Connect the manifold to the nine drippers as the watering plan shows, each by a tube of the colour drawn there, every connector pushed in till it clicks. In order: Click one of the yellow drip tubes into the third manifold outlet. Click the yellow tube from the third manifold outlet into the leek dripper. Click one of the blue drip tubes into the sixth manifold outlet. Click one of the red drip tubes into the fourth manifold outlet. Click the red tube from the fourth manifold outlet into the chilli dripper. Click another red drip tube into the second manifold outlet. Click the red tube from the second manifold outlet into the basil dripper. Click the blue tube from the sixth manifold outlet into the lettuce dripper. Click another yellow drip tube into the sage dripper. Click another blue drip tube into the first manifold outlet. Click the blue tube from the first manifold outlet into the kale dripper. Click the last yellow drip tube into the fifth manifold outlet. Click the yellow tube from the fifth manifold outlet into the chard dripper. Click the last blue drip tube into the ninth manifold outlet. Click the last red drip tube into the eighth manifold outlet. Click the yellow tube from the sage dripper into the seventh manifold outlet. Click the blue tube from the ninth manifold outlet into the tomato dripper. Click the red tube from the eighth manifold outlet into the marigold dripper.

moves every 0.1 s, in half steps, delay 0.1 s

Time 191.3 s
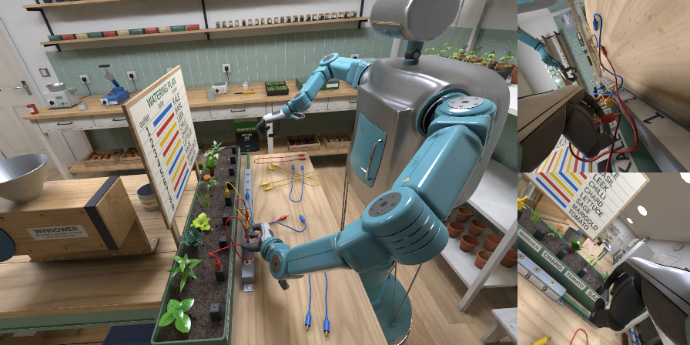C533 R499620512464593499407464497012t517528606i518566608m506544574e583558566 L477645383415537536465510407000t517465605i519443608m506455563e551575320

L498508502508500508500
L500508502
L500508502
L500508502
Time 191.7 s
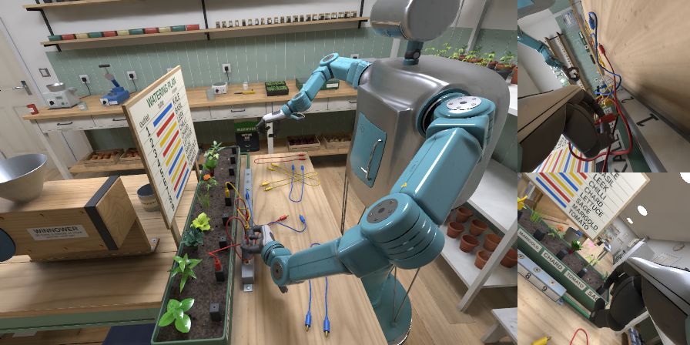C533 R499620512464593499407464497012t517528606i518566608m506544574e583558566 L477646384413533537465512407000t517465605i519443608m506455563e551578321

L500506500
hold
hold
L502510498
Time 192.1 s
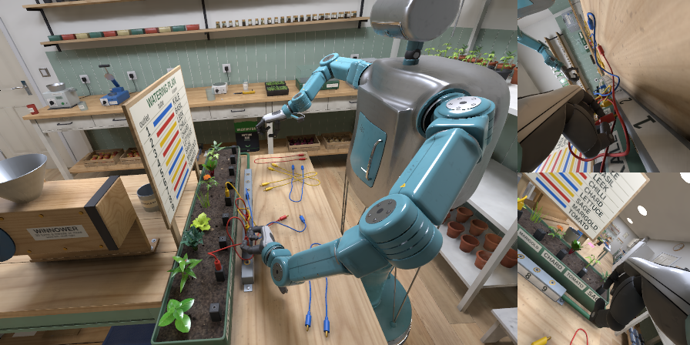C533 R499620512464593499407464497012t517528606i518566608m506544574e583558566 L477647384413533537465512407000t517465605i519443608m506455563e551578321

L504518498
L504520498498500498500
L504518498
L504516496
